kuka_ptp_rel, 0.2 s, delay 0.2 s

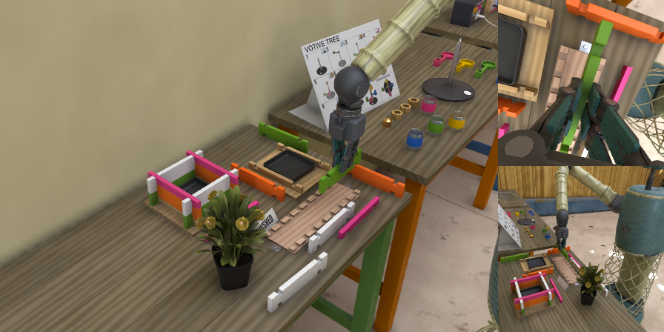R joints 133 40 30 123 -73 -51 -21, 606 -232 128, -1 0 -100, -99 16 1, 11. Torso joints 649. Base. Camera 224 890 911, 43 -70 -57, -85 -52 0

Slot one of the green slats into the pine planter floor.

PTP_REL {A1 -2.65, A2 -0.53, A3 0.82, A4 -5.40, A5 1.61, A6 -0.61, A7 -4.21}
GRIP(0.0)
